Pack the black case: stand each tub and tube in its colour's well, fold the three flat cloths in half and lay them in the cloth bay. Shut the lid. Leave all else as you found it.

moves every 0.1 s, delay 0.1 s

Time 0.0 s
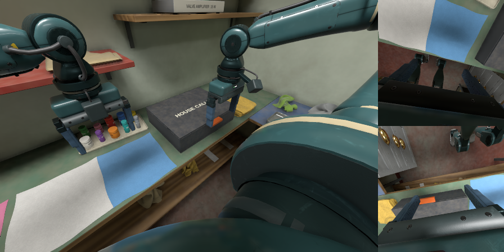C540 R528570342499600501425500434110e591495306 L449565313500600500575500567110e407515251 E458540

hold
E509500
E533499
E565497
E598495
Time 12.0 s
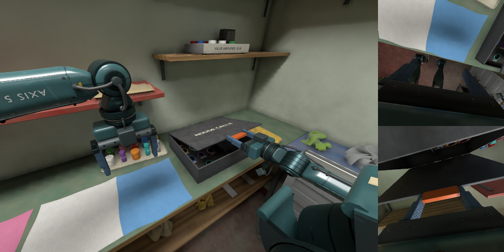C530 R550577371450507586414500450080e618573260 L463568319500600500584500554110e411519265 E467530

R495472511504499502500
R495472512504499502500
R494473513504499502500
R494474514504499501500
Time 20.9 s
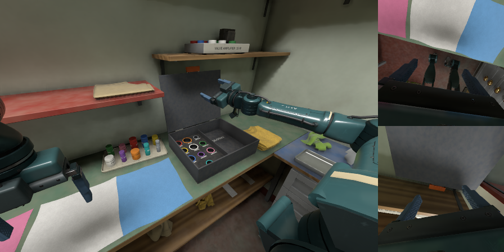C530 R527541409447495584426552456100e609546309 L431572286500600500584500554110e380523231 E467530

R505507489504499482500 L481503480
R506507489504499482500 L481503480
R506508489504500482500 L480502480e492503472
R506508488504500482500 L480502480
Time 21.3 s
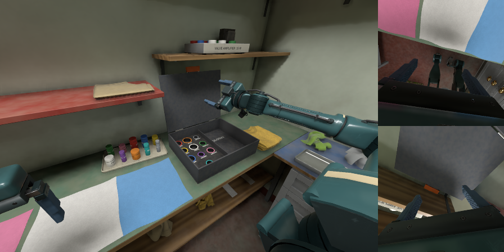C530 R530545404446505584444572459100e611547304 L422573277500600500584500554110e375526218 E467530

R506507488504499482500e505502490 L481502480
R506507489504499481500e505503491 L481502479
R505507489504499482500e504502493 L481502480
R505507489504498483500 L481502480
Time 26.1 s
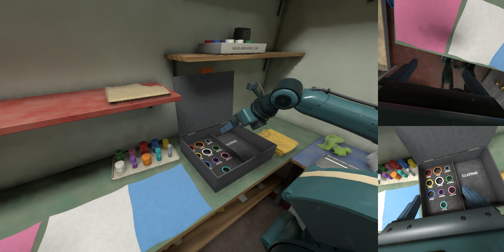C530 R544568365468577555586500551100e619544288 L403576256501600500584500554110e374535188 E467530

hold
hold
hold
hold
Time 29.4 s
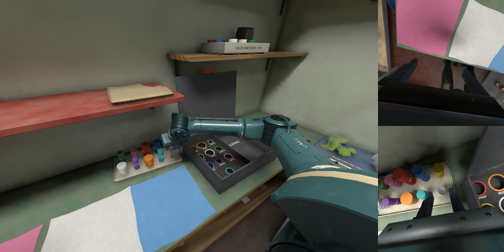C530 R480603381476582552591500541038e567556337 L402575256500600500584500554110e373535188 E467530

hold
R500502501
R499504502
R498508505
R497511507
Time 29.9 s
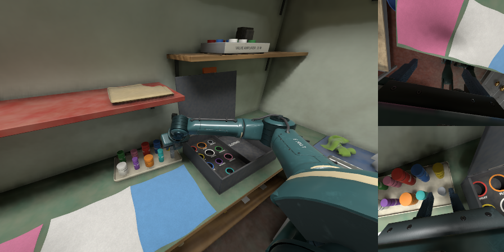C530 R480605383476582552591500541038e566557337 L402575256500600500584500554110e373535188 E467530

R497512507
R498512507
R498509505
R499506503
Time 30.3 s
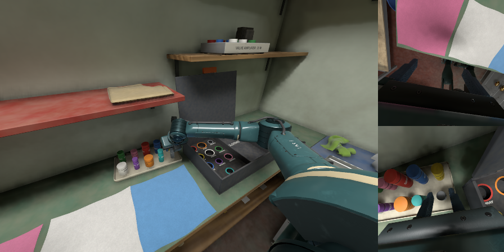C530 R479610385476582552591500541038e564559338 L402575256500600500584500554110e373535188 E467530

hold
R500500501
hold
hold
R500500500500500500496
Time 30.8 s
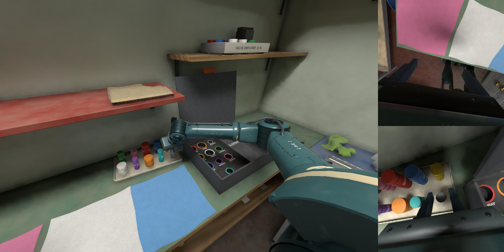C530 R479611386476582552591500541038e564559338 L402575256500600500584500554110e373535188 E467530

hold
R500500500500500500496
hold
R500500500500500500496
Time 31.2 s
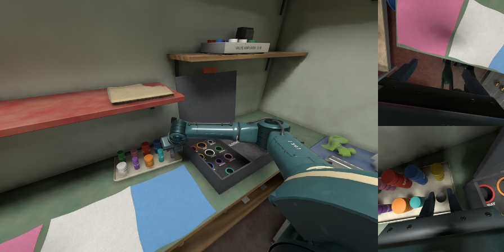C530 R479611386476582552591500541030e564559338 L402575256500600500584500554110e373535188 E467530

hold
R500500500500500500496
hold
R500500500500500500496
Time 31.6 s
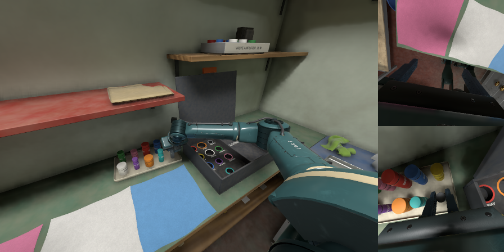C530 R479611386476582552591500541022e564559338 L402575256500600500584500554110e373535188 E467530

hold
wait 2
R500498500500500500496
R500496500
R500493499
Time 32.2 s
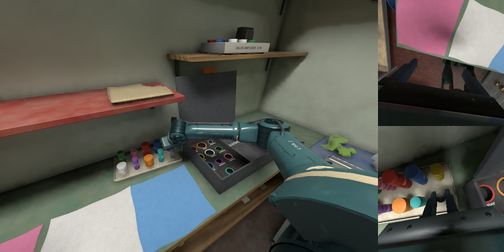C530 R479610386476582552591500541020e564559338 L402575256500600500584500554110e373535188 E467530

R501490497
R504488493
R506487488
R509487482
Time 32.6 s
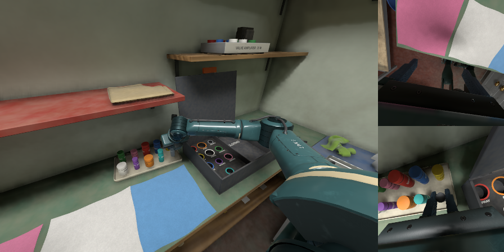C530 R480605383476582552591500542020e567557337 L402575256500600500584500554110e373535188 E467530

R513486477
R517485474
R519484473
R522482474
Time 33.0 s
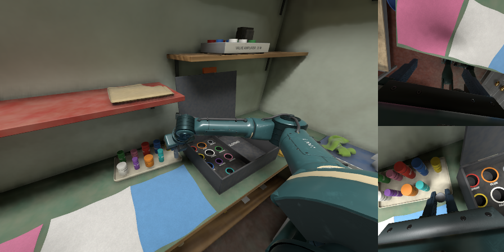C530 R487598372476582553591500541020e575555335 L402575256500600500584500554110e373535188 E467530

R525480477
R527480483
R529481490
R531484500499501500500
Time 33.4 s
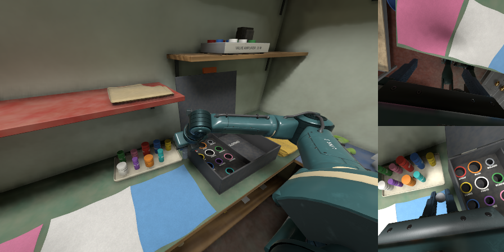C530 R499590364476582553591500541020e587551329 L402575256500600500584500554110e373535188 E467530

R532487511
R532493519500501500500
R533497524500502500500
R533499526500502500500
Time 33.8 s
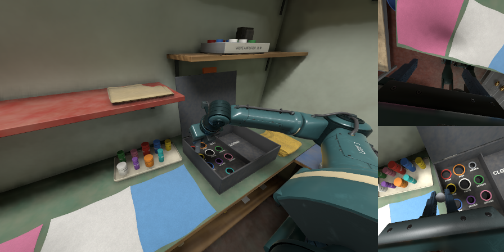C530 R513586371477582553592500540020e598548321 L402575256500600500584500554110e373535188 E467530

R533500527500502500500
R533500527500502499500
R532501527
R528503527501502500500
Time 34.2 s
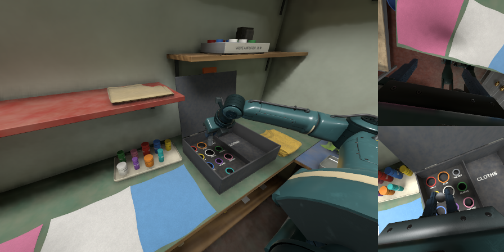C530 R528586383479582553593500537020e604547315 L402575256500600500584500554110e373535188 E467530

R522506525501503500500
R514511524500503500500
R507516523500502500500
R501519523500502500500e491502511
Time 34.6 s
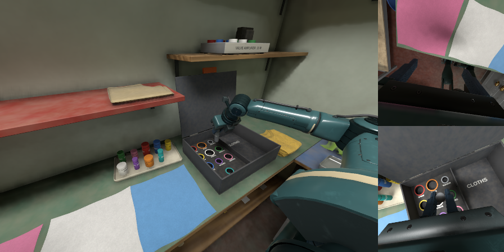C530 R535591394481582554594500534020e603548315 L402575256500600500584500554110e373535188 E467530

R496521521500503500500e487503513
R495518519501503500500e488504512
R496516515
R498510511501501500500
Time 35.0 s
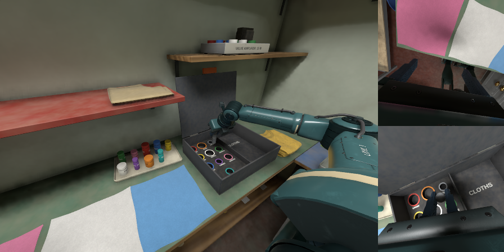C530 R533599402482582555595500531020e598549321 L402576256500600500584500554110e373535188 E467530

R499507506500501500500
R499503503
hold
R500500500
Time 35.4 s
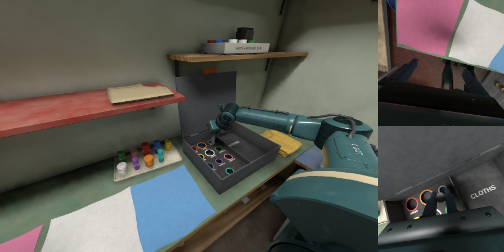C530 R533601404483582555595500530020e596550322 L402576256500600500584500554110e373535188 E467530

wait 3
R499500502
R499501505
R497502510
R496503514
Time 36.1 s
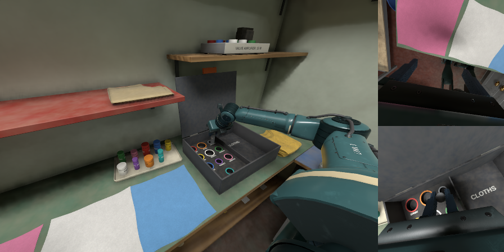C530 R533602405483582555595500530020e595551323 L402576256500600500584500554110e373535188 E467530

R497505513
R498506509
R498508505
R500509502
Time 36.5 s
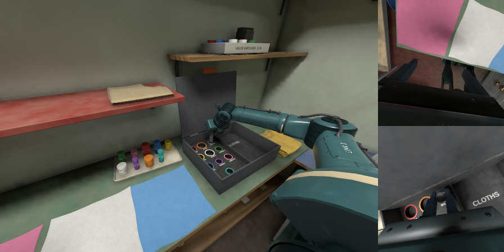C530 R531604410483582555595500530020e592552326 L402576256500600500584500554110e373535188 E467530

R500509501
R500508500
R500509500
R500509500
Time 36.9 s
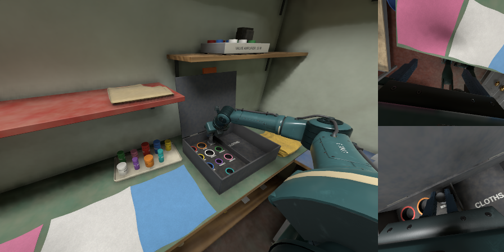C530 R531608411483582555595500530020e591553326 L402576256500600500584500554110e373535188 E467530

R500506500
R500503500
hold
hold
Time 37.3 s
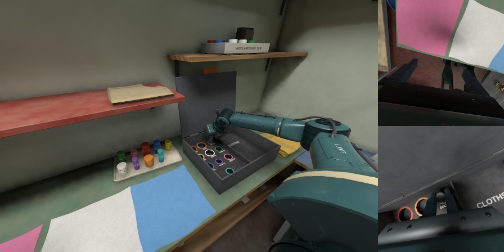C530 R531610411483582555595500530020e591554326 L402576256500600500584500554110e373535188 E467530

hold
R500500500500500500510
R500500500500500500508
hold
hold
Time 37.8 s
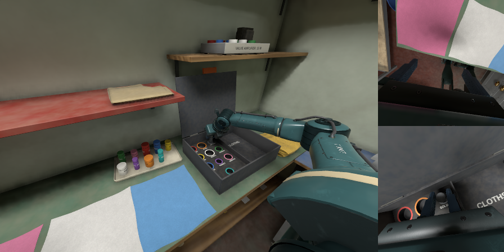C530 R531610411483582555595500530028e591554326 L402576256500600500584500554110e373535188 E467530

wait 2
R500498499
R501495497
R502490496
R501487494
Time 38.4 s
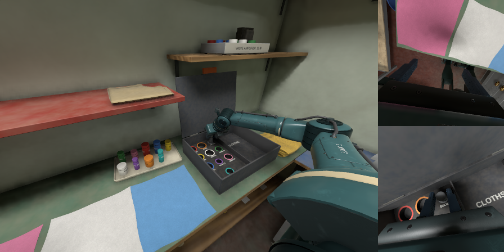C530 R532608410483582555595500530028e592553325 L402576256500600500584500554110e373535188 E467530

R499485490500499500500
R495484486500498500500
R489485481500497500500
R483487476500497500500
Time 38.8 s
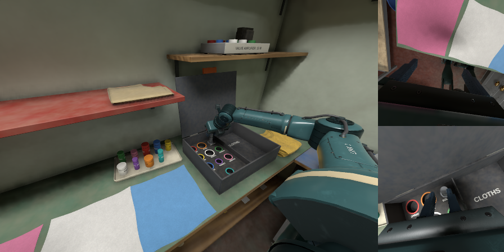C530 R529601404481582555595500532028e595551323 L402576256500600500584500554110e373535188 E467530

R477490472500496500500
R473492471499495500503
R471494471499495500500
R469496471500496500508
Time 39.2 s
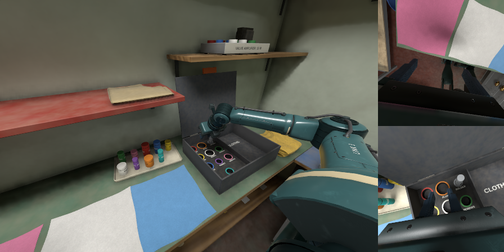C530 R518597391478582553592500539031e595551323 L402576256500600500584500554110e373535188 E467530

R468498473500497500500
R467500475500498500508e483501512
R466501477e479500514
R464502478500500500504
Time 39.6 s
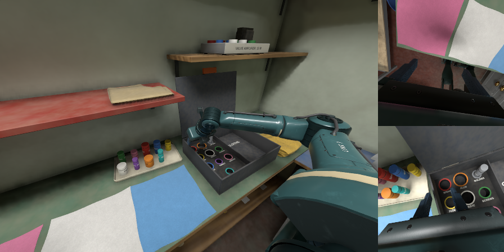C530 R503597380476582553591500541047e588552328 L402576256500600500584500554110e373535188 E467530

R463503480
R462504483
R461505486
R461505488
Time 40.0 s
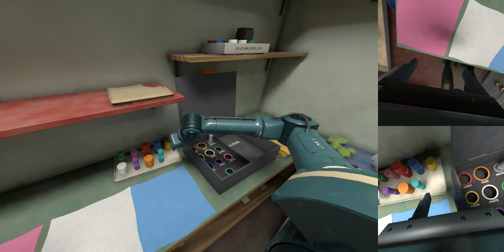C530 R486599372477582553591500541051e574555335 L402576256500600500584500554110e373535188 E467530

R460505489
R460505489
R461506491
R465508493
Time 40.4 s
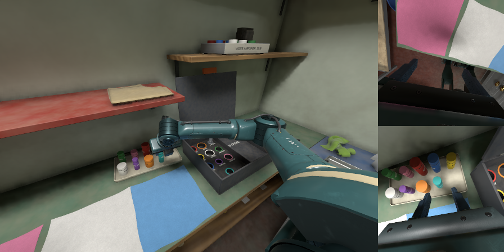C530 R469601368477582552591500541051e557558340 L402576256500600500584500554110e373535188 E467530

R469510497
R474511501
R481512504
R486511506
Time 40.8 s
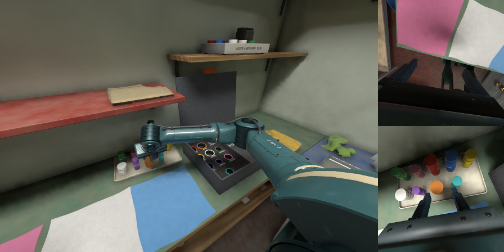C530 R457606368477582552591499541051e545560340 L402576256500600500584500554110e373535188 E467530

R491508505
R495505503
R498502502
hold
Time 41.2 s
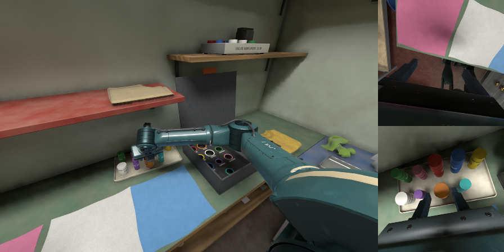C530 R454609370477582552591500541051e542562340 L402576256500600500584500554110e373535188 E467530

R500500500
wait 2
R500502501
R499504502
R498508505
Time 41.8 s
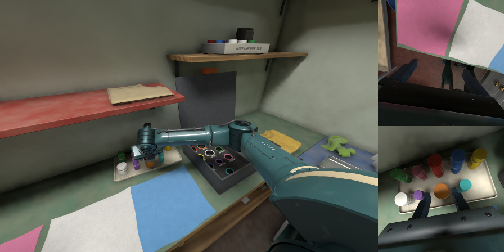C530 R454610370477582552591500541051e542562339 L402576256500600500584500554110e373535188 E467530

R497511507
R497512507
R497511507
R497509505
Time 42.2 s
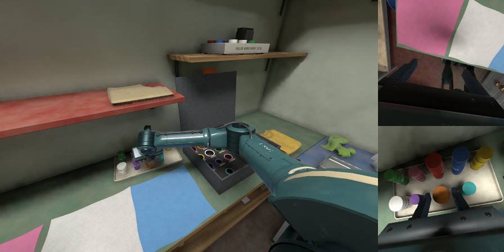C530 R453615373477582552591500541051e540564339 L402576256500600500584500554110e373535188 E467530

R499506503
hold
R500500501
hold
hold
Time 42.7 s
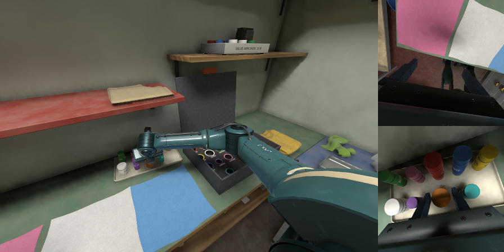C530 R452616374477582552591500541051e540565339 L402576256500600500584500554110e373535188 E467530

R500500500500500500496
hold
R500500500500500500496
hold
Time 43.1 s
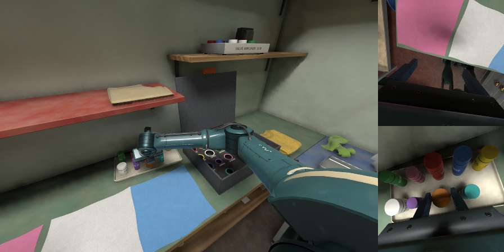C530 R452616374477582552591500541043e540565339 L402576256500600500584500554110e373535188 E467530

R500500500500500500496
hold
R500500500500500500496
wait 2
R500498500
R500496499
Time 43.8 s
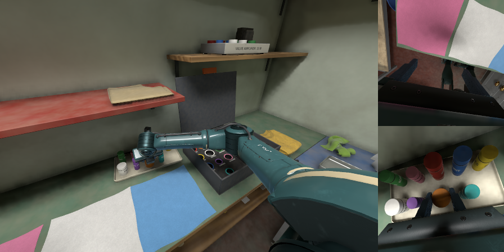C530 R452616374477582552591500541041e540565339 L402576256500600500584500554110e373535188 E467530

R500492498
R502489497
R505488492e506493502
R507488485e509493502
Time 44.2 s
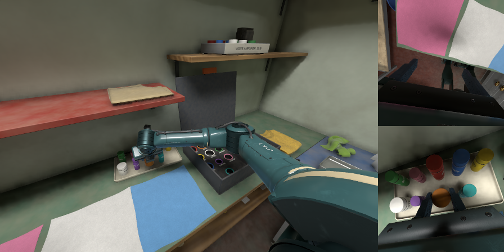C530 R453612372477582552591500541041e541563339 L402576256500600500584500554110e373535188 E467530

R510488479e511493502
R514489476
R520490477
R526489481
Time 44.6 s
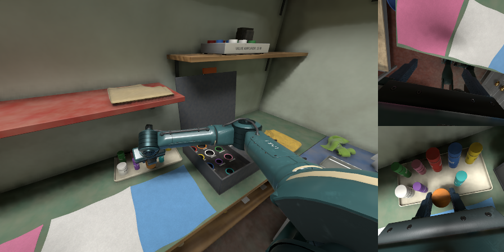C530 R460607362477582553591500541041e548560340 L402576256500600500584500554110e373535188 E467530

R532488486
R537487490
R540487493
R541486496
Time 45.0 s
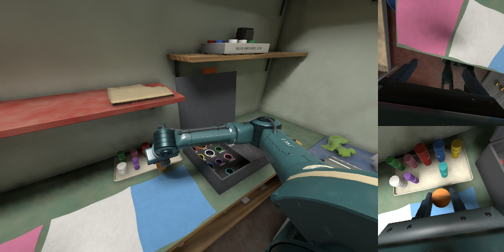C530 R475601357476582553591500541041e563557338 L402576256500600500584500554110e373535188 E467530

R541486501
R541486505
R540486510499500500500
R538486515
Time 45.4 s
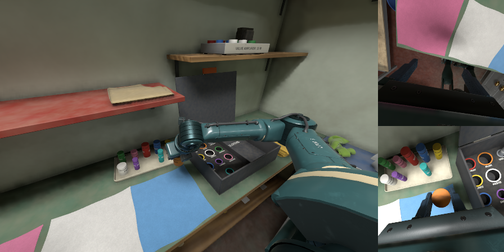C530 R493595359476582552591500541041e581553332 L402576256500600500584500554110e373535188 E467530

R537489520
R536492523
R535496526
R533498528
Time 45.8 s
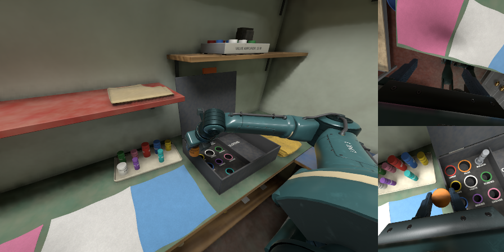C530 R509591369476582552591500542041e596549323 L402576256500600500584500554110e373535188 E467530

R531501529
R528504528
R520509526
R512514525
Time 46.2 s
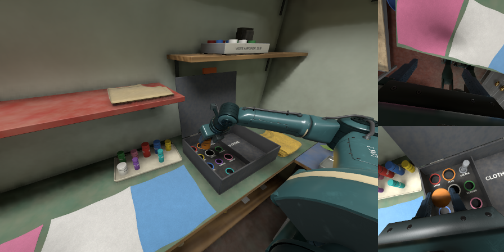C530 R521593381476582552591500542041e601548318 L402576256500600500584500554110e373535188 E467530

R504519524
R499522522
R497520519
R497518516
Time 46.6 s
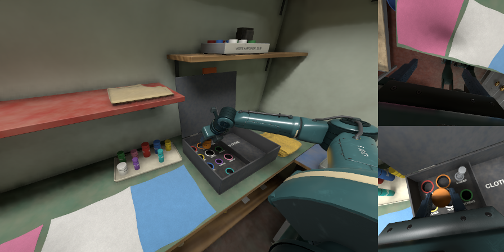C530 R522602391476582552591500541041e598551321 L402576256500600500584500554110e373535188 E467530

R498513511
R499508506
R500503503
hold
